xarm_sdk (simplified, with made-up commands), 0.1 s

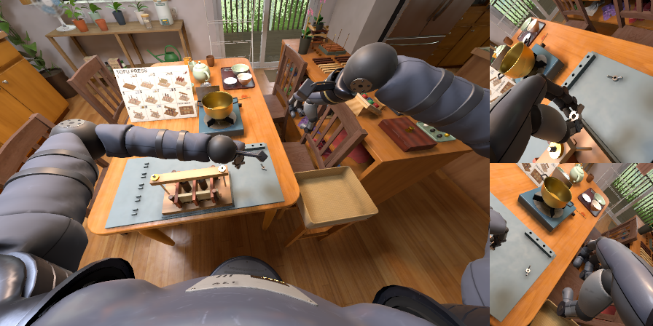R 518 -119 378, 0 0 -100, 90 43 0, 22, tips 17 21 106, 17 73 108, 6 44 74, -10 40 66, -21 39 60. L 492 60 194, 0 0 -100, -99 11 0, 9, tips 16 -34 125, 23 -58 125, 6 -57 126, -10 -41 56, -22 -41 51. Base. Camera 123 6 700, 59 5 -81, 8 -100 0
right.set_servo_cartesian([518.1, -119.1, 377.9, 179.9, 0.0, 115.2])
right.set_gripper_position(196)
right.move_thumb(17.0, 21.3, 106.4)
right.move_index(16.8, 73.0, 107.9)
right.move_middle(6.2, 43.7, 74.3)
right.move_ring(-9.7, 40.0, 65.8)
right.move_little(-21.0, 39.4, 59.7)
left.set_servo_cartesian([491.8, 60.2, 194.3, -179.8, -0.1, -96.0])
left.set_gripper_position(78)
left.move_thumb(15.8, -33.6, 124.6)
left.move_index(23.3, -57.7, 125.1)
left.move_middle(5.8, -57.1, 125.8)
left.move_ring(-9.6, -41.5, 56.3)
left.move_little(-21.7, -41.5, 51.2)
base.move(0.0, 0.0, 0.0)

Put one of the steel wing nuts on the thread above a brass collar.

right.set_servo_cartesian([518.3, -119.2, 378.3, 179.8, 0.1, 115.2])
right.set_gripper_position(198)
right.move_thumb(16.7, 20.5, 106.8)
right.move_index(16.3, 73.6, 108.0)
right.move_middle(6.2, 43.7, 74.4)
right.move_ring(-9.7, 40.0, 65.7)
right.move_little(-21.1, 39.4, 59.0)
left.set_servo_cartesian([480.6, 92.9, 221.6, -179.9, 0.4, -85.3])
left.set_gripper_position(0)
left.move_thumb(15.8, -49.4, 119.5)
left.move_index(21.9, -50.2, 122.3)
left.move_middle(5.6, -48.5, 121.9)
left.move_ring(-10.6, -43.4, 55.5)
left.move_little(-21.4, -41.5, 51.2)
